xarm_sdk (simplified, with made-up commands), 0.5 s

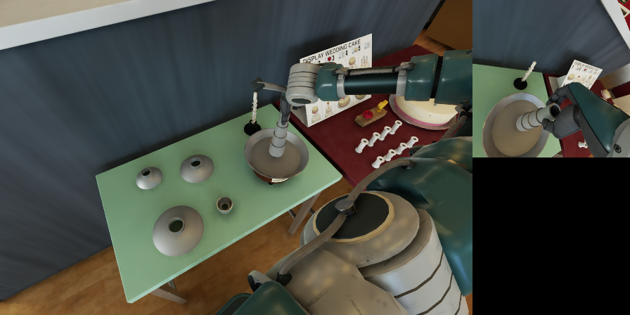R 404 -508 282, -1 0 -100, 64 -77 0, 24, tips 16 28 124, 23 67 125, 6 67 125, -10 43 56, -22 42 51. Base. Head -41 54. Camera 107 -55 784, 44 -38 -81, -65 -76 0
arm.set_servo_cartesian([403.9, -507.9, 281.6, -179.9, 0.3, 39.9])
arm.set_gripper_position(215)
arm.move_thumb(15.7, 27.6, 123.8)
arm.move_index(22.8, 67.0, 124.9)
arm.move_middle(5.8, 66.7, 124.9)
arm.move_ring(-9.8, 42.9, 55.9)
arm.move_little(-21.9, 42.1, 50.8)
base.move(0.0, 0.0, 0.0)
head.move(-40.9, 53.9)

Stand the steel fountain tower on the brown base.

arm.set_servo_cartesian([404.1, -508.4, 272.3, -180.0, 0.3, 40.0])
arm.set_gripper_position(83)
arm.move_thumb(17.4, 47.9, 117.7)
arm.move_index(21.4, 55.7, 121.8)
arm.move_middle(5.7, 56.5, 120.9)
arm.move_ring(-10.1, 42.4, 55.7)
arm.move_little(-21.3, 41.3, 51.5)
